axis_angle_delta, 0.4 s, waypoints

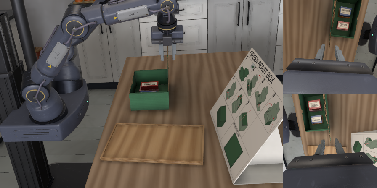R 584 -180 251, -3 26 -97, 100 1 -2, 32. L 577 157 250, -2 -26 -97, -100 -4 3, 32. Base. Camera 615 -1375 699, -11 89 -45, 99 8 -8

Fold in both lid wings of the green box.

right position: -0.2 1.3 -4.9; rotation: 0.01 0.08 -1.00 1.3; gripper: 2.2
left position: -0.2 -1.3 -4.8; rotation: 0.02 0.06 1.00 2.0; gripper: 2.1
base: 0.0 0.0 0.0
